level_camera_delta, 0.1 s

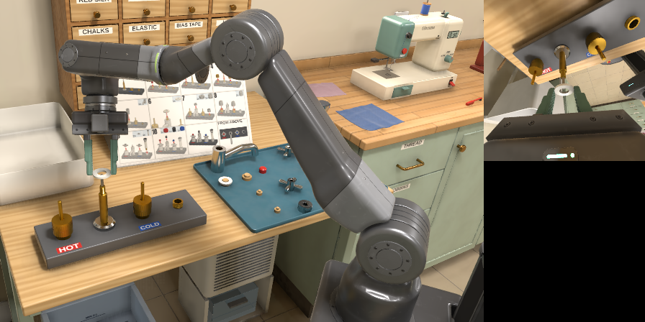R -242 579 898, 9 86 -49, 98 0 19, 37. Camera 760, 5 51 86, 100 -9 0

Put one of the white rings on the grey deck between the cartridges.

R499531500500500500493
